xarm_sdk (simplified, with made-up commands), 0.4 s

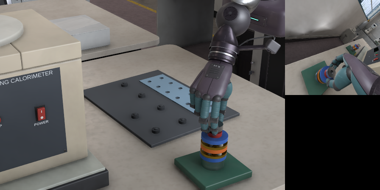R 495 373 127, 0 0 -100, 85 53 0, 36, tips 15 19 124, 23 70 125, 6 69 125, -10 40 66, -21 39 60. Base. Camera 1063 1104 631, -42 -80 -43, -88 47 -1
arm.set_servo_cartesian([494.7, 373.1, 126.7, -179.8, -0.1, 122.3])
arm.set_gripper_position(318)
arm.move_thumb(14.8, 18.6, 124.1)
arm.move_index(23.5, 69.6, 125.3)
arm.move_middle(5.9, 69.3, 125.2)
arm.move_ring(-9.8, 40.5, 66.2)
arm.move_little(-21.2, 38.7, 59.7)
base.move(0.0, 0.0, 0.0)

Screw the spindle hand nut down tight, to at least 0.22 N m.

arm.set_servo_cartesian([495.1, 373.6, 127.0, -180.1, -0.1, 122.6])
arm.set_gripper_position(131)
arm.move_thumb(15.9, 31.7, 122.0)
arm.move_index(22.8, 64.1, 124.2)
arm.move_middle(6.2, 64.0, 123.3)
arm.move_ring(-9.8, 40.4, 63.2)
arm.move_little(-20.7, 38.7, 57.1)
base.move(-0.1, -0.2, 0.0)
